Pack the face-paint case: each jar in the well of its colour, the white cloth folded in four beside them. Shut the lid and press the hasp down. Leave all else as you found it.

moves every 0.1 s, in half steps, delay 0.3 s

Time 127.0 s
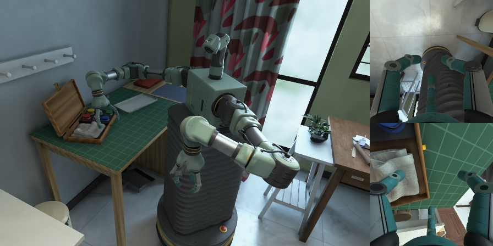C531 R409683544521596482577472442113t500435647i556533647m444533647e439630611 L522661412500600500400500494048t500532646i528484647m472484647e587617390

R423494522483498501500t500503500i490494500m510494500
R430494520483500501500t500505500i490494500m510494500
R438494517486500501500t500507500i490494500m510494500
R458494513t500509500i490494500m510494500
R476496508496500502500t500512500i490494500m510494500
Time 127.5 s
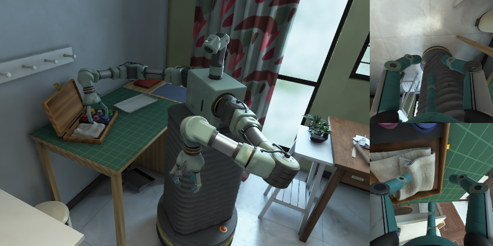C531 R395682547522594473577466446082t500447647i541524647m460524647e438629607 L522661412500600500400500494048t500532646i528484647m472484647e587617390

Rt500512500i490494500m510494500
Rt500512500i494497500m506497500
Rt500512500i496497500m504497500
Rt500503499i496498499m504498499
Rt500511497i484491494m516491494
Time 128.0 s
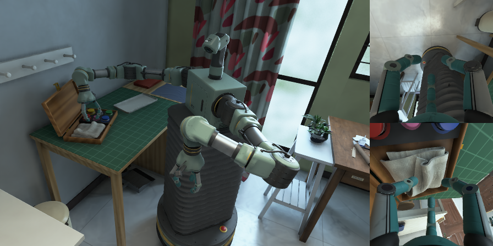C531 R388682549522592468577463448053t500461647i528516647m472516647e437629603 L522661412500600500400500494048t500532646i528484647m472484647e587617390

Rt500503500i499499500m501499500
Rt500512497i489494495m511494495
Rt500498502i506503503m494504503
R503510500t500499501i505503502m495503502
R503524500
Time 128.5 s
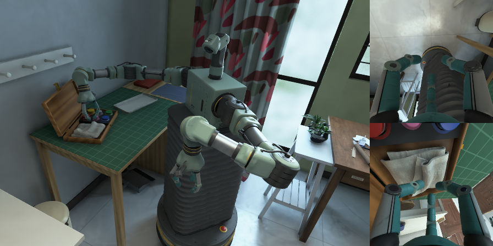C531 R388682549522592468577464448027t500474645i517510644m483510644e437629603 L522661412500600500400500494048t500532646i528484647m472484647e587617390

R503540500
R504546501
R510540501
R518526501
R526512502
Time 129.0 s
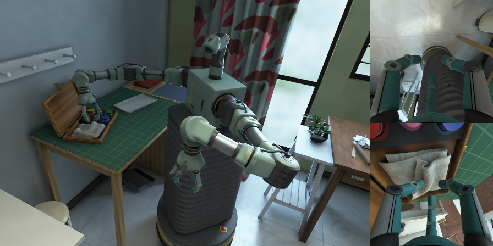C531 R388686549522592468577464448035t500474646i522513646m478513646e437630603 L522661412500600500400500494048t500532646i528484647m472484647e587617390

R531504502
R533500503
R533500500
R526500502
R516498501
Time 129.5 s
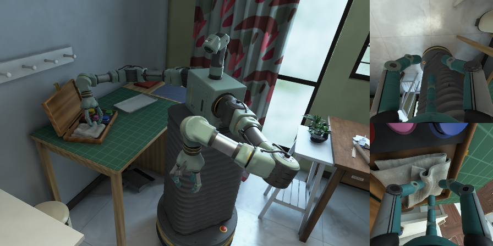C531 R392690549522592468577464448035t500474646i522513646m478513646e438634606 L522661413500600500400500494048t500532646i528484647m472484647e587617390

hold
hold
hold
R501502501499500516500
R499506501501500531500
R499512501502500545500
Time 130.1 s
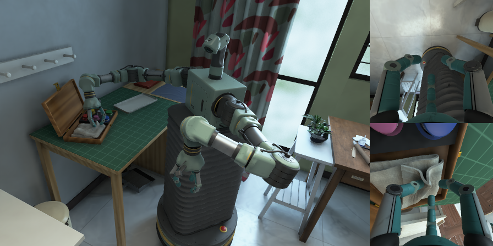C531 R395691548522592468577464448035t500474646i522513646m478513646e439635609 L522661412500600500400500494048t500532646i528484647m472484647e587617390

R499514501502500548500
R499518501502500540500
R500522500500500527500
R501520499
hold
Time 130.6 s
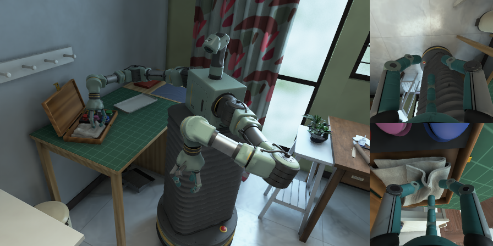C531 R394693549501595470583482447035t500474646i522513646m478513646e443637616 L522661413500600500400500494048t500532646i528484647m472484647e587617390

hold
R501500501
hold
hold
R496498499500502500500t500490500i509505500m492504500
R490498496499502499500t500480500i517510500m486508500
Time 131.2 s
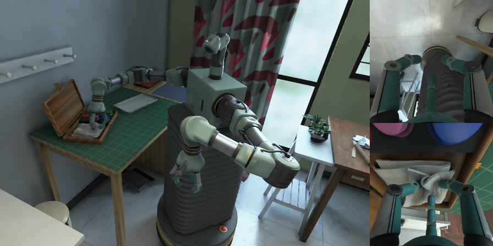C531 R394696549493595470584489447035t500475646i522513646m478513646e445639619 L522661413500600500400500494048t500532646i528484647m472484647e587617390

R486496495500502497500t500478500i520511500
R486496495t500481500i518510500
R486496495500500497500t500488500i513507500
R487496493t500495500i503502500m502499500
Rt500512499i485491498m513493497
Rt500525496i470483493m525485492
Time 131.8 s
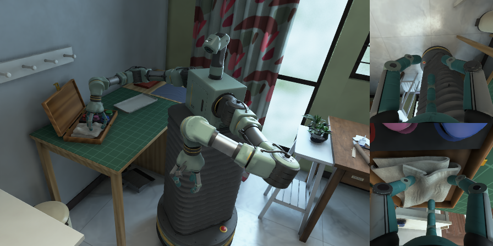C531 R392696548494595470584488447074t500453646i541523646m465520646e444639618 L522661412500600500400500494048t500532646i528484647m472484647e587617390

Rt500533491i461477484m534481483
Rt500525493i471483488m525485488
R501498501t500512498i488493497m510494497
Rt500500503i499501504m500501504
Rt500498504i502503505m498503505
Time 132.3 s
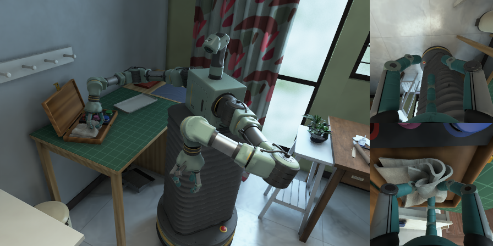C531 R390695547495595470584488447016t500478641i514507638m490505637e443639616 L522661412500600500400500494048t500532646i528484647m472484647e587617390

Rm498503504
Rt500501502i500501503m501501503
Rt500508498i492496498m508496498
Rt500510497i489493496m512494496
Rt500505498i493496497m507497497
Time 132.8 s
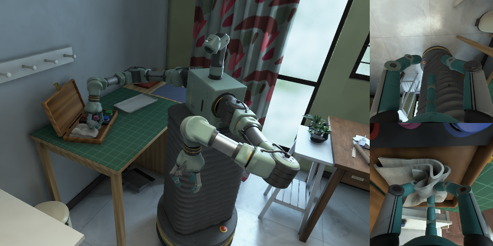C531 R390695547495595470584487447018t500480644i515508643m488506643e443639615 L522661413500600500400500494048t500532646i528484647m472484647e587617390

Rt500501500i497499499m503499499
Rt500500501i498500500m501500500
Rt500499501i500500501m500501501
Rt500499501i500501501m499501501
Ri500500501
Rt500499501m499501501
Ri501500501
Rt500497501i502501500m498502501
Rt500488501i510506501m489507502
Rt500478501i520511501m478513502
Rt500476500i522513500m475514500
Rt500479500
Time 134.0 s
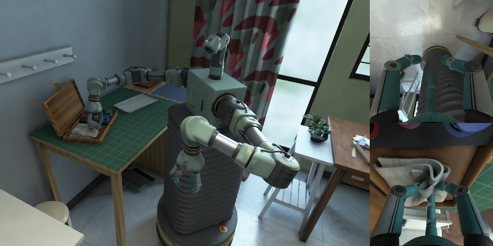C531 R390695547495595470584487447017t500482646i515509646m488507646e443639615 L522661412500600500400500494048t500532646i528484647m472484647e587617390

Rt500485499
Rt500489499i504502500
Rm498501500
hold
hold
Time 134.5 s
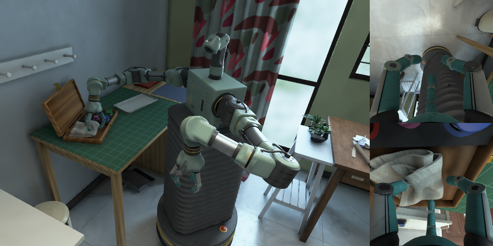C531 R390695547495595470584488447071t500455646i537522646m463521646e443639615 L522661412500600500400500494048t500532646i528484647m472484647e587617390

Rt500500501
Rt500501501
R500498500t500502501
R499498499t500502501
R497498497500498497500t500503501
Rt500503501
Rt500503500
hold
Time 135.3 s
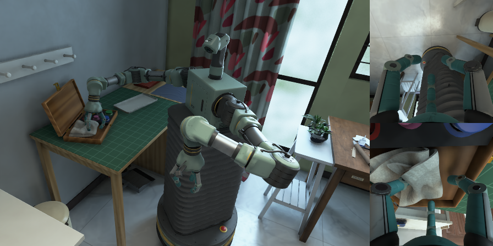C531 R390695547495595470584488447076t500451646i539523647m461522646e443639615 L522661413500600500400500494048t500532646i528484647m472484647e587617390

Rt500502500
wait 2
R501494501498502485500
R503490500497502468500t500501500
R507486498498502455500
R514486497497502453500
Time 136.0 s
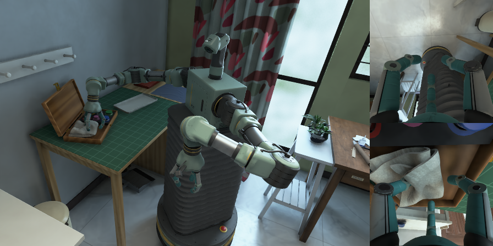C531 R390695547496595470584487447074t500455647i539523647m461522646e442638614 L522661413500600500400500494048t500532646i528484647m472484647e587617390

R525488493497502465500
R537490493
R541492494
R542490495t500500499
R530480497
